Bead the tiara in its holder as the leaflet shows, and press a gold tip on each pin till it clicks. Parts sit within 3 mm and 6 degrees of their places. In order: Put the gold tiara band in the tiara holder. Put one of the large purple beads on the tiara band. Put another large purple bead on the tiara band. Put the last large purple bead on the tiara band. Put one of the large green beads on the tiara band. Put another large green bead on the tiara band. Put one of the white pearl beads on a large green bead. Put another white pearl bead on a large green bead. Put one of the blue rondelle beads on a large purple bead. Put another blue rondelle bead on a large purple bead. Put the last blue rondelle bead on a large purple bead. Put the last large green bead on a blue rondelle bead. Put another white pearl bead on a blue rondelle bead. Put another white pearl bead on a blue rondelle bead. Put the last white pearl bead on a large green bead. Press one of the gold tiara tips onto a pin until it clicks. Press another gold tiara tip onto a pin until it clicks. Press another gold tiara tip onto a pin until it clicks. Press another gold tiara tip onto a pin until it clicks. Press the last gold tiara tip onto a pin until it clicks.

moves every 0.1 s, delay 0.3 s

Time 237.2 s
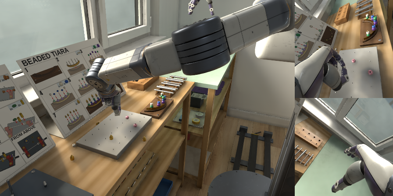C526 R568531564500600500411500545096t515488623i521606624m504606625r487607622l472604602e661503593 L473604433510599501512499401000t517465606i519445608m507455563r490458556l478458551e525525359

L547488532501483499500
L546488532500483499500
L541490528500483499500
L534493524500484500500e499507502
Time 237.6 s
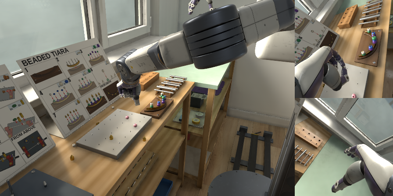C526 R569531564500600500411500545096t515488623i521606624m504606625r487607622l472604602e661503593 L491599445509599503534500406000t517465606i519445608m507455563r490458556l478458551e528521353

L527499520501488500500
L520505515501492500500
L513511510
L508515505
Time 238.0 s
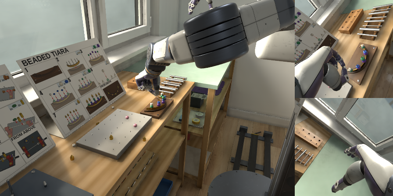C526 R569531564500600500411500545096t515488623i521606624m504606625r487607622l472604602e661502593 L505597455509599505552500414000t517465606i519445608m507455563r490458556l478458551e528523354

L503511502
L501505500t501495499i501506496r500499499l500500499
L500501500
hold
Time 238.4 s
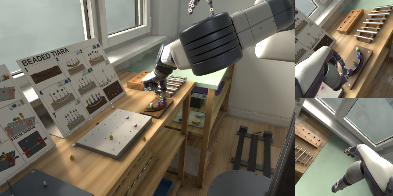C526 R568531564500600500411500545096t515488623i521606624m504606625r487607622l472604602e661502593 L509601458509599506554500416000t517465606i519445608m507455563r490458556l478458551e527526356

hold
L499503501
L499505501
L499506501
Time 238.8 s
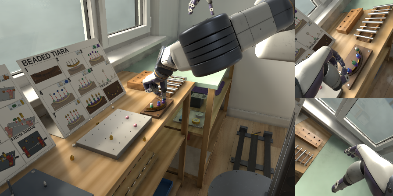C526 R568531564500600500411500545096t515488623i521606624m504606625r487607622l472604602e661502593 L509601458509599506554500416000t518465606i519445608m507455563r490457556l478458550e527526356

L499505500
L500506500
L500506500
L501509500
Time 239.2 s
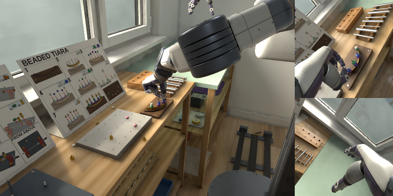C526 R568531564500600500411500545096t515488623i521606624m504606625r487607622l472604602e661502593 L508603458509599506554500416000t518465606i519445608m507455563r490457556l478458550e527527357

L500509500t501496498i501505497
L500507500t500499499i500502499
L500503500t500501500i500499500
L500501500t500503500i500497500
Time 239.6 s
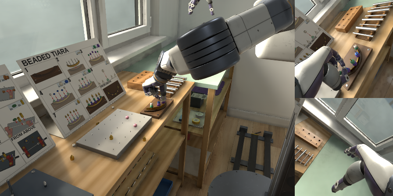C526 R568531564500600500411500545096t515488623i521606624m504606625r487607622l472604602e661502593 L508606458509599506554500416000t518465606i519445608m507455563r490457556l478458550e526528358

Lt500505501i499495500
Lt500507501i499491499m500501505r500502504l501501504
Lt500503500i499493500m500501506l500501503
Lt500500499i500496500m500500506r500502507l501502506
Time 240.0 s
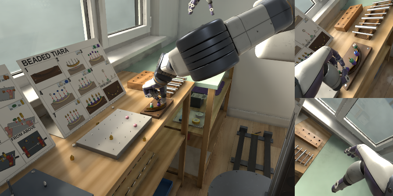C526 R568531564500600500411500545096t515488623i521606624m504606625r487607622l472604602e661502593 L508607458509599506554500416005t518468607i518442608m507455563r490457556l478458550e526529358

Lm500500506r500500504l500501503
Lm500500506r500500503
Lr500500502l500500502
Lr500500502
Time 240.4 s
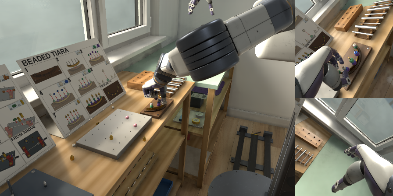C526 R568531564500600500411500545096t515488623i521606624m504606625r487607622l472604602e661502593 L508607458509599506554500416011t518471607i518435608m507456569r490459561l478460555e526529358

Lr500500502
Lr500500502l501500502
L500496500
L500489500r500501501
L494484501499499500500
